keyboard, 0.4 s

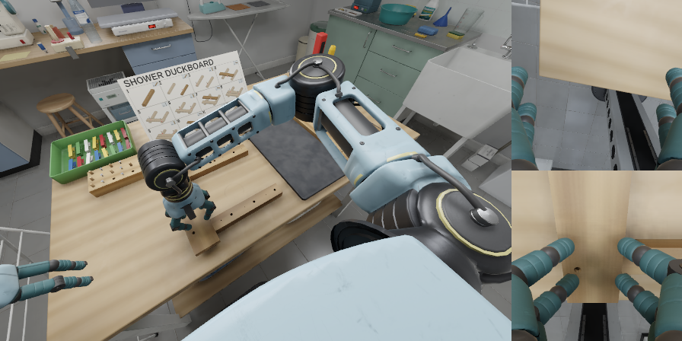R -162 468 205, -2 100 2, 84 0 54, 35, tips 19 -26 131, 19 25 131, -19 25 131, -19 -25 131. L -377 398 13, 0 100 0, 72 0 69, 112, tips 19 66 131, 19 -66 131, -19 -66 131, -19 66 131. Base. Head -32 53. Camera 552, 0 80 61, 100 0 0

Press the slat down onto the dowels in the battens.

R> a62 r3 w88 i7 j4 x3 thumb 0 2 0 index 0 -2 0 middle 0 -2 0 ring 0 2 0
